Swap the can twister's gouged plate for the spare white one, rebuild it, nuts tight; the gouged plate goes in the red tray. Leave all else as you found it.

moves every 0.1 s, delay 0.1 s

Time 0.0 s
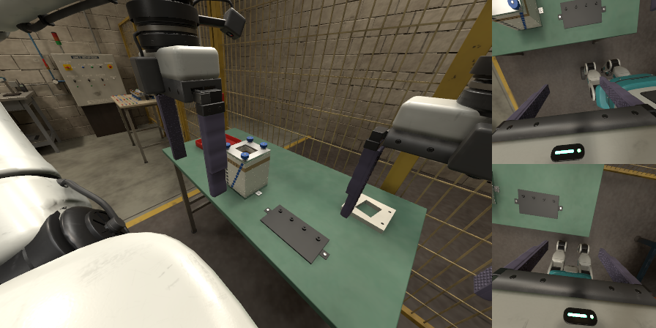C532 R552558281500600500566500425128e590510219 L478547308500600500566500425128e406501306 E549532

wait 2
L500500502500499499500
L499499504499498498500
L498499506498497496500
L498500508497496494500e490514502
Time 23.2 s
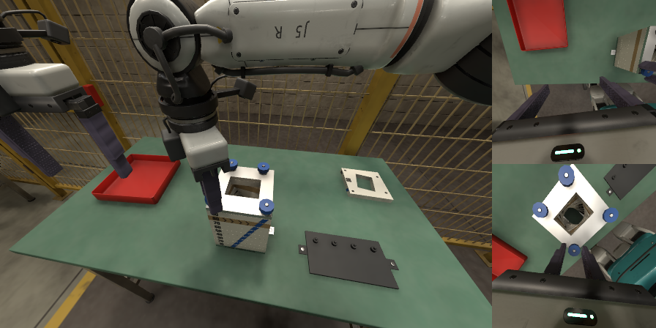C540 R482575300500600500534500406040e557507289 L426560305500600500600500496128e374519258 E501541

R500500500500557500500
R500500500500557500500
R500500500500557500500
R500499500500558500500e496482487
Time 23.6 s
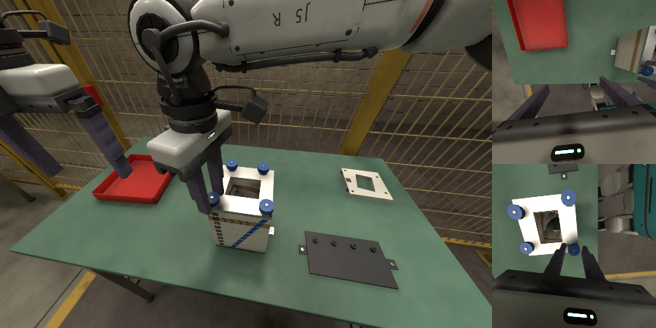C540 R482576300500600500450500413040e556500285 L426560305500600500600500496128e374519258 E501541

R500499500500558500500
R500500500501557500500
R500500500500557500500
R500500499500558500500e491483483
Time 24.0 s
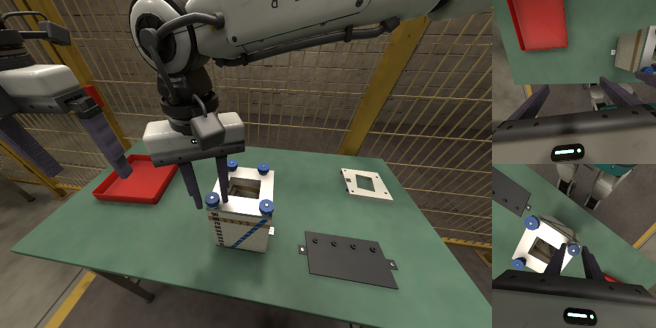C540 R482576300500600500402500482040e553493279 L426560305500600500600500496128e374519258 E501541

R500500500500558500500
R500500500500557500500
R500499500500557500500
R500500500500557500500
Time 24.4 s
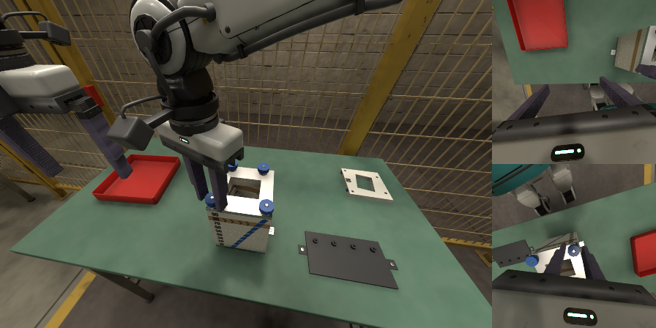C540 R482576300500600500423500564040e549487272 L426560305500600500600500496128e374519258 E501541

R500500500500557500500
R500500500500553500475e483489478
R500500500500534500500
hold
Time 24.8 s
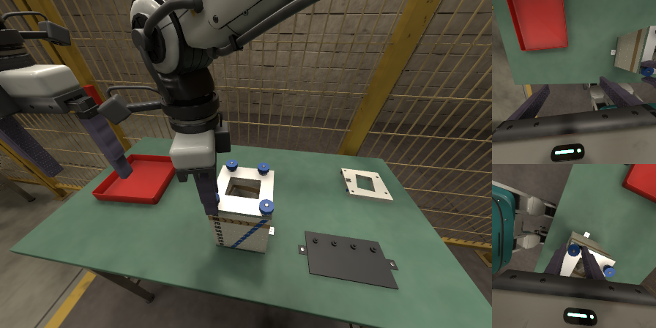C540 R482576300500600500497500600040e543481264 L426560305500600500600500496128e374519258 E501541

hold
hold
hold
hold
hold
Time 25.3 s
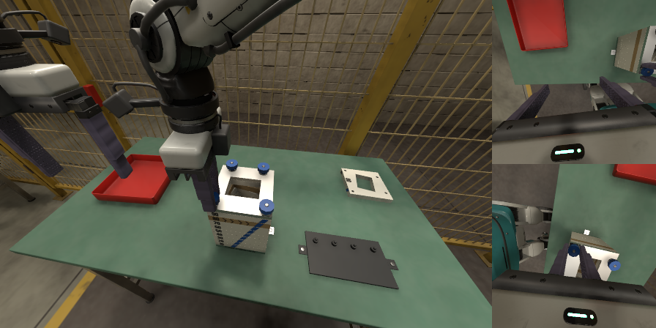C540 R482576300500600500507500600028e542480262 L426560305500600500600500496128e374519258 E501541

R500500500500476500500
R500500500500452500500
R500500500500443500500
R500500500500443500500
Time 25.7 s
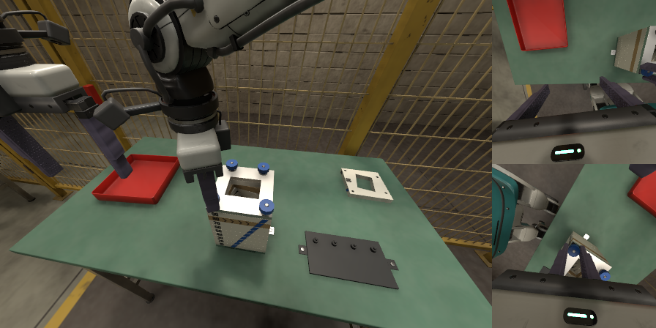C540 R482576300500600500462500592028e545482266 L426560305500600500600500496128e374519258 E501541

R500500501500443500500
R500500501500442500500
R500500501500442500500
R500500501500443500500
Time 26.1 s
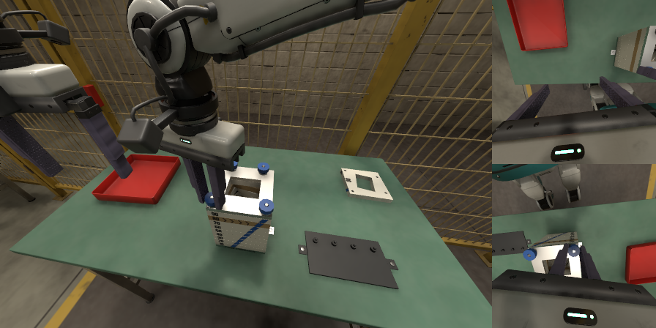C540 R483576300500600500405500530028e551489275 L426560305500600500600500496128e374519258 E501541

R499500501499443500500e507515514
R499500501499443500500
R499500501500442500500
R499500501500442500500
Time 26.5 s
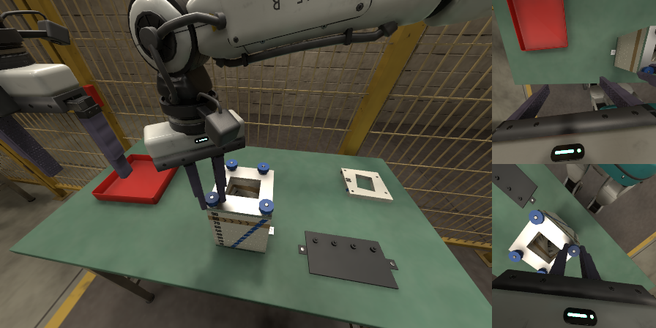C540 R483575300500600500415500447028e554495281 L426560305500600500600500496128e374519258 E501541

R498500501500443501500
R498500501500443501500
R498500500500442500500e502514509
R499500500500442500500
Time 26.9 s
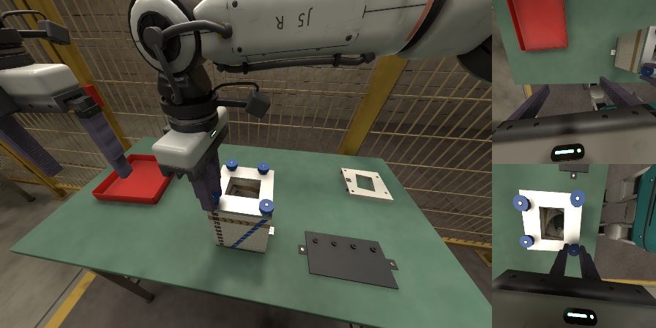C540 R483575300500600500486500401027e556503287 L426560305500600500600500496128e374519258 E501541

R499500500500442500500
R499500500500442500500
R499500500500443500500e500512506
R499500500500443500500
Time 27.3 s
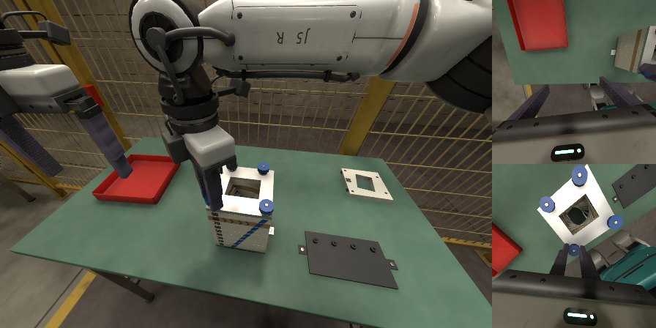C540 R483575300500600500558500419027e557510291 L426560305500600500600500496128e374519258 E501541

R499500500500442500500
R499500500500442500500
R499500500500442500500
R499500500500442500500e498509503
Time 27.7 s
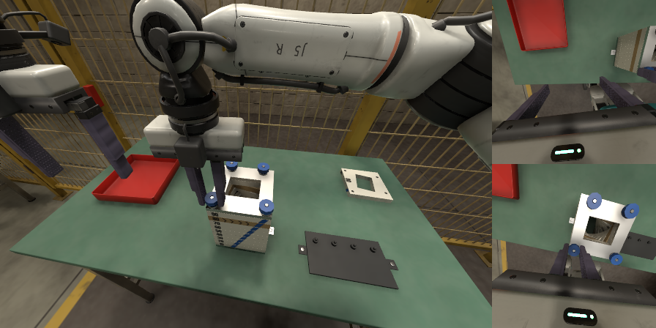C540 R483575300500600500600500503027e557515293 L426560305500600500600500496128e374519258 E501541

R499500500500443500500
R499500500500447500513
R499500500500466500500
hold
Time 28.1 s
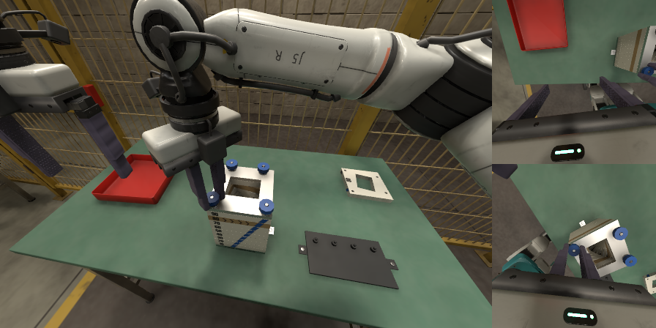C540 R483575300500600500568500573027e557520295 L426560305500600500600500496128e374519258 E501541

R499500500500498500500
hold
hold
R500500500500504500500
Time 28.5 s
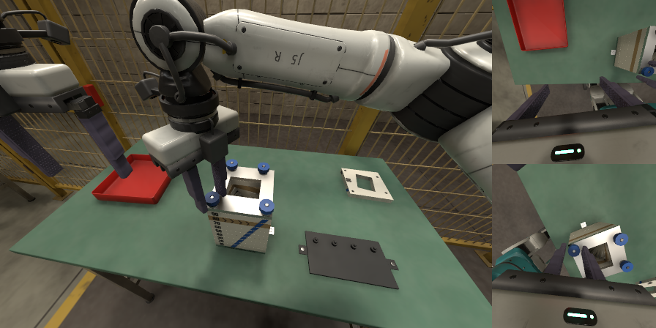C540 R482575300500600500564500577040e557520295 L426560305500600500600500496128e374519258 E501541

R500500500500524500500
R500500500500546500500
R500500500500556500500e501488496
R500500499500558500500
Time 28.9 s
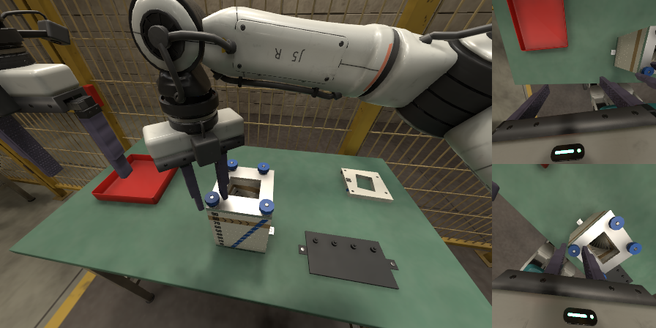C540 R482575300500600500592500540040e557519294 L426560305500600500600500496128e374519258 E501541

R500500500500558500500
R500500500499557500500e501488495
R500500500500557501500
R500500500500558500500
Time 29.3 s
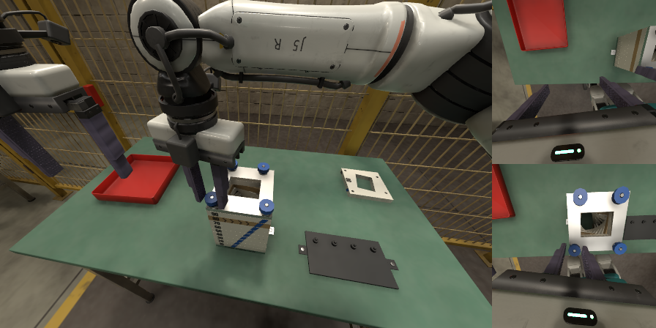C540 R482575300500600500590500456040e557513292 L426560305500600500600500496128e374519258 E501541

R500500500500558500500
R500499500500558500500e500484492
R500499500500557500500
R500500500500557501500
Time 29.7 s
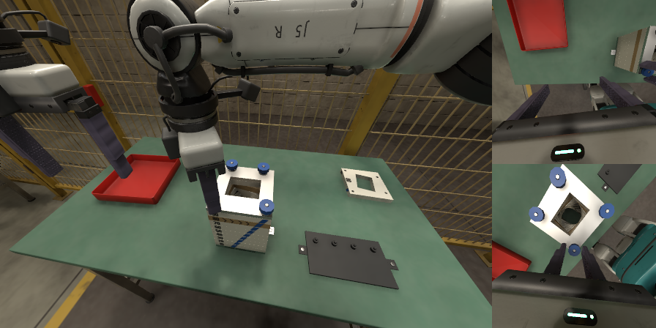C540 R482575300500600500523500403040e557507289 L426560305500600500600500496128e374519258 E501541

R500500500500557501500
R500500500500558500500e497482488
R500500500500558500500
R500500499500557500500
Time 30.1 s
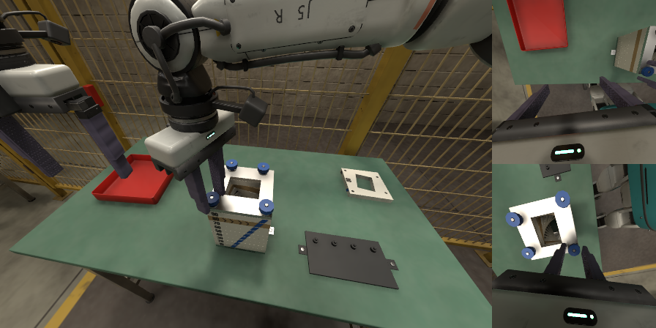C540 R482575300500600500441500419040e556501285 L426560305500600500600500496128e374519258 E501541

R500500500500557500500
R500500500500558500500
R500499500500558500500e492482484
R500500500500557500500
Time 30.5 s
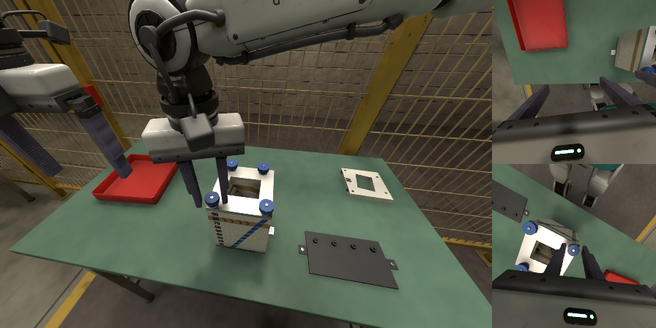C540 R482575300500600500400500493040e554494280 L426560305500600500600500496128e374519258 E501541

R500500500500557500500
R500500500500557500500
R500500500500557500500
R500500500500558500500
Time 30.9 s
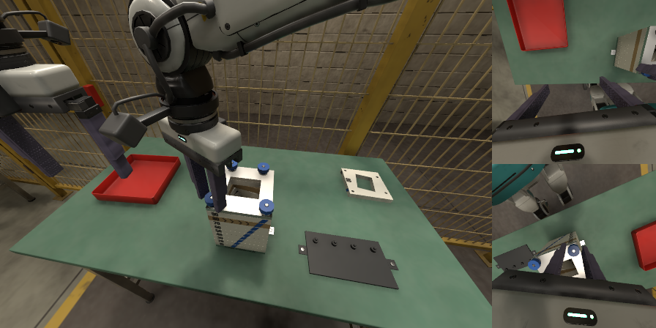C540 R482575300500600500430500572040e550487273 L426560305500600500600500496128e374519258 E501541

R500500500500558500500e483487478
R500499500500553500475
R500499500500533500500
hold
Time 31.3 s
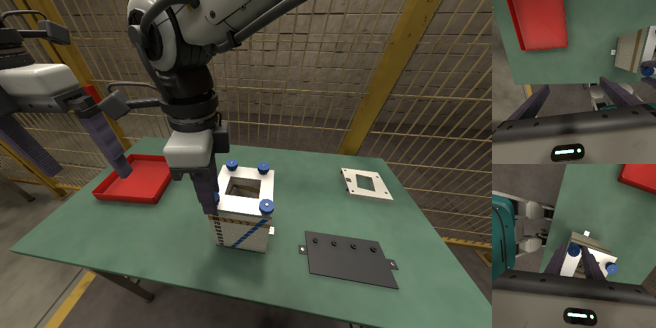C540 R482575300500600501503499600040e543481264 L426560305500600500600500496128e374519258 E501541

hold
R500500500500500500500
hold
hold
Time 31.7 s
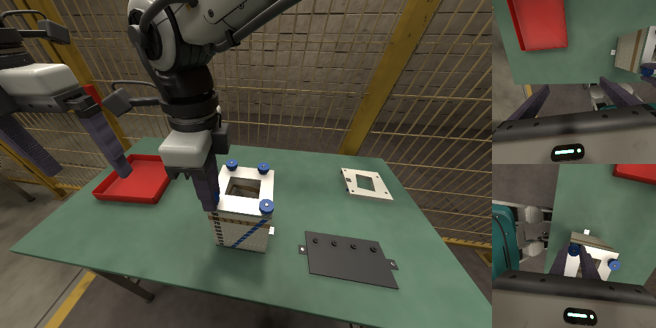C540 R482575300500600500507500600028e542481263 L426560305500600500600500496128e374519258 E501541

hold
R500500500500476500500
R500500500500451500500
R500500500500443500500
R500500500500443500500
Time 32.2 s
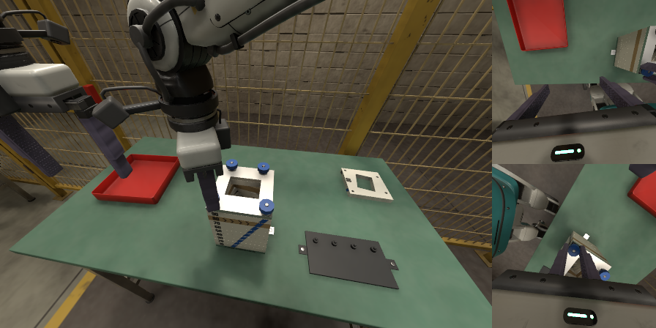C540 R482575300500600500462500592028e545483267 L426560305500600500600500496128e374519258 E501541

R500500500500443500500
R500500500499442500500
R499500501499442500500e509515517
R499500501500443500500
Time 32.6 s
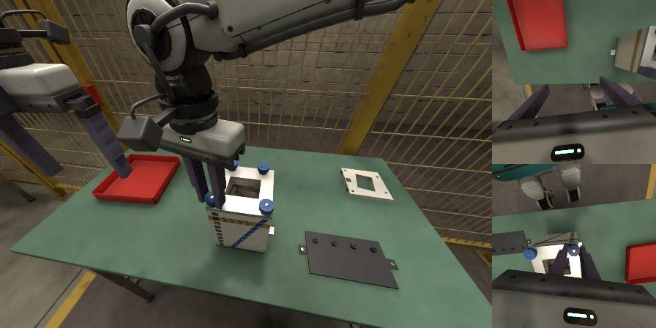C540 R483575300500600500405500530028e551489275 L426560305500600500600500496128e374519258 E501541

R499500501500443500500
R499500501500443500500
R499500501500442500500
R499500501500442500500
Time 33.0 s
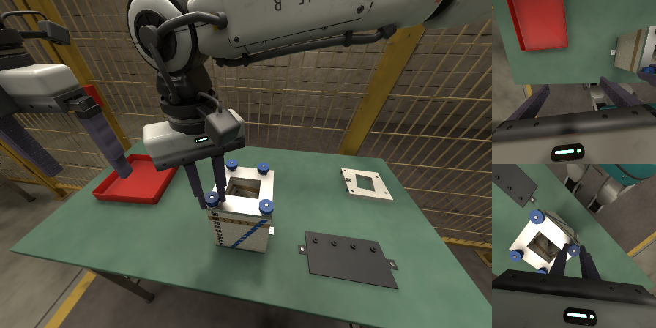C540 R483575300500600500415500447028e555496282 L426560305500600500600500496128e374519258 E501541

R499500501500443500500e503515510
R499500501500443500500
R498500500500442500500
R498500500500442500500
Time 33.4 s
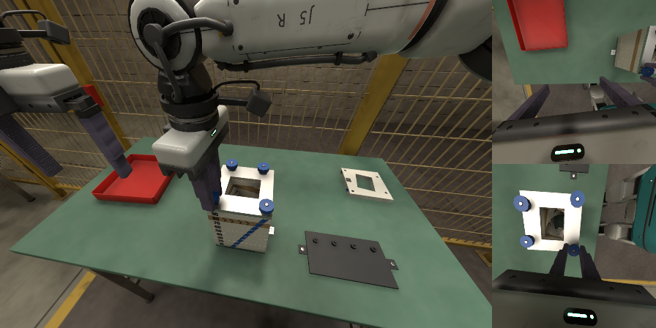C540 R483575300500600500486500401028e557503287 L426560305500600500600500496128e374519258 E501541

R498500500500443500500e500513507
R498500500500443500500
R498500500500442500500
R499500500500442500500
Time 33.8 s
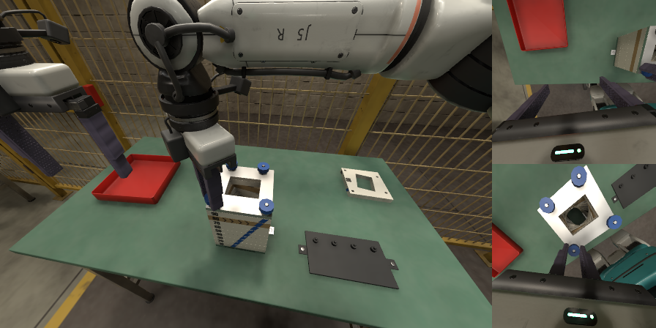C540 R483575300500600500558500418028e557509290 L426560305500600500600500496128e374519258 E501541

R499500500499442500500e499511505
R499500500499442500500
R499500500500442500500
R499500500500443500500
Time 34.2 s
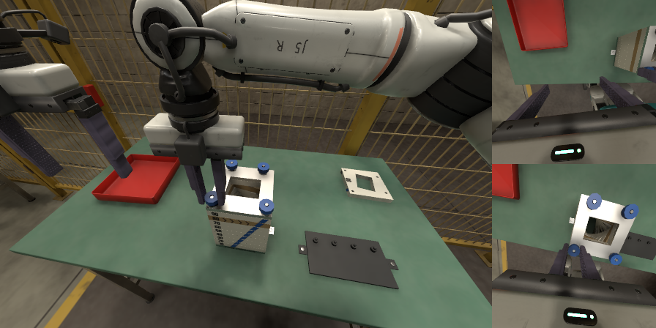C540 R483575300500600500600500503028e557515293 L426560305500600500600500496128e374519258 E501541

R499500500500443500500
R499500500500446500512
R499500500500466500500
R500500500501488500500
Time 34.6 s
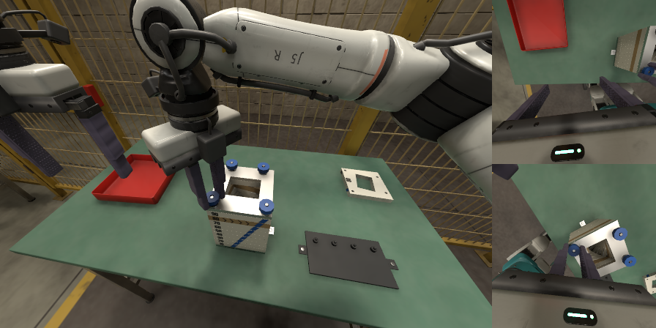C540 R482575300500600500568500574028e556521295 L426560305500600500600500496128e374519258 E501541

hold
hold
hold
R500500499499504500500
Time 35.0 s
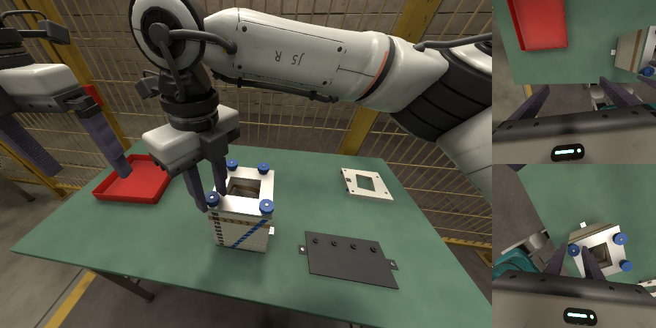C540 R483575300500600501565500576040e557521295 L426560305500600500600500496128e374519258 E501541

R500500499499524500500e500493498
R500500500500546500500
R500500500500556500500
R500500500500557500500
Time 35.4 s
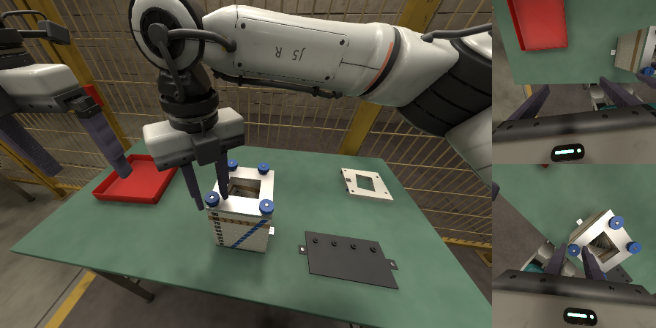C540 R482575300500600500587500549040e557518294 L426560305500600500600500496128e374519258 E501541

R500500501500557500500
R500500500500558500500e501486494
R500500500500558500500
R500500500500558500500
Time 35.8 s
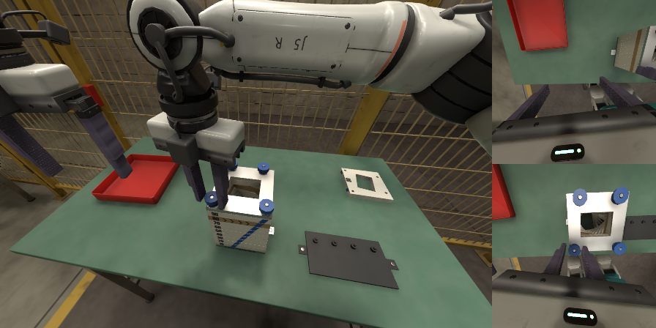C540 R483575300500600500589500455040e557513292 L426560305500600500600500496128e374519258 E501541

R500500500500558501500
R500500500500557501500e500485493
R500500500500557500500
R500500500500558500500
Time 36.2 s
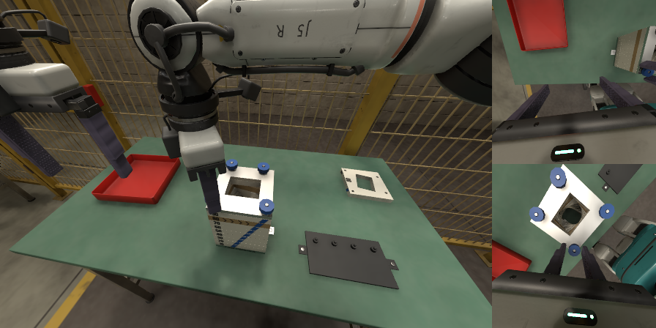C540 R482575300500600500524500403040e557508289 L426560305500600500600500496128e374519258 E501541

R500500500500558500500
R500500499500557500500e497483489
R499499499500557501500
R500499500500557500500
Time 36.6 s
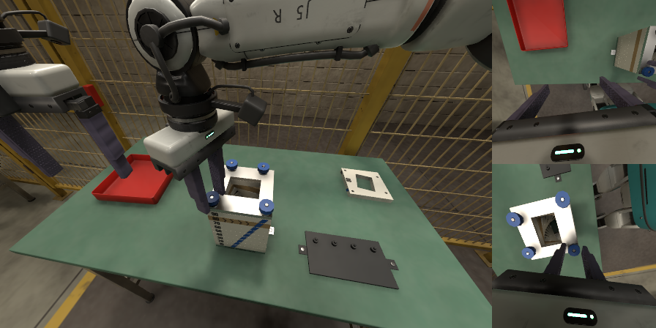C540 R482575300500600500441500419040e556501285 L426560305500600500600500496128e374519258 E501541

R500500500500558500500
R500500500500558500500e494483486
R500500500500557500500
R500500500500557500500
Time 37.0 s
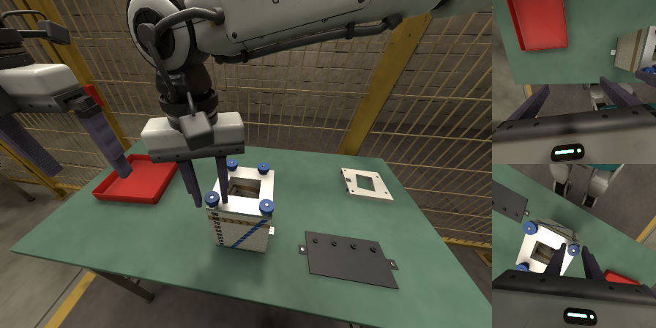C541 R482575300500600500402500483040e554494280 L426560305500600500600500496128e374519258 E501541

R500500500500557500500
R500500500500558500500
R500500500500558500500e487484480
R500500500500557500500
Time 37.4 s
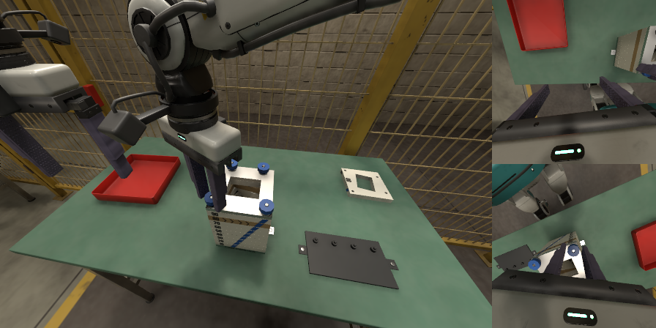C540 R482575300500600500431500572040e550488274 L426560305500600500600500496128e374519258 E501541

R500499500500557500500
R500500500500553500475
R500500500500533500500
R500500500500512500500
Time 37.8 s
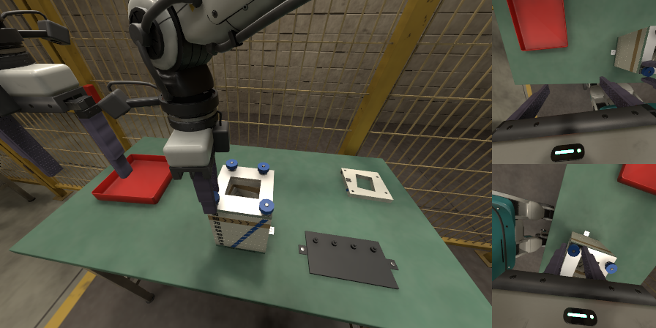C540 R482575300500600500503500600040e544482265 L426560305500600500600500496128e374519258 E501541

hold
R500500500
hold
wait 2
R500500500500475500500
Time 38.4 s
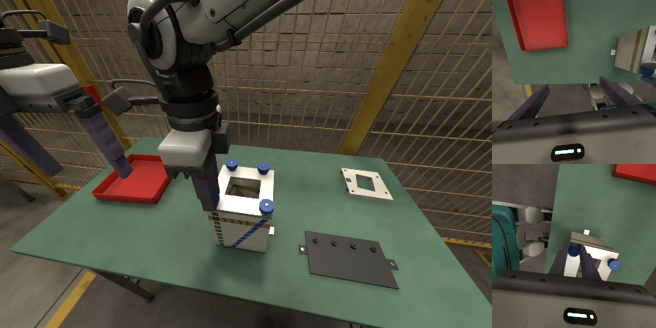C540 R482575300500600500508500600029e543481264 L426560305500600500600500496128e374519258 E501541

R500500500500451500500
R500500500500443500500
R500500500500443500500
R500500501500443500500
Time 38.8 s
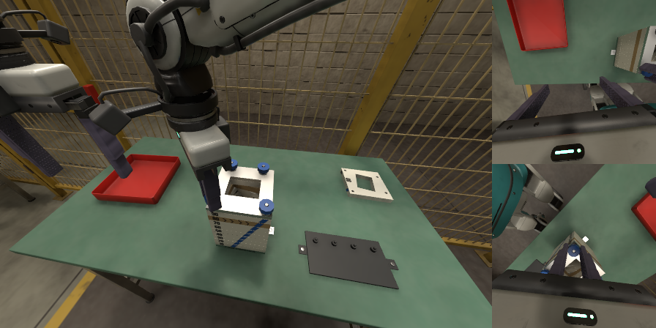C540 R482575300500600500443500582029e548485270 L426560305500600500600500496128e374519258 E501541

R500500501500443500500
R500500501500443500500e508514515
R500500501500442500500
R499500501500442500500
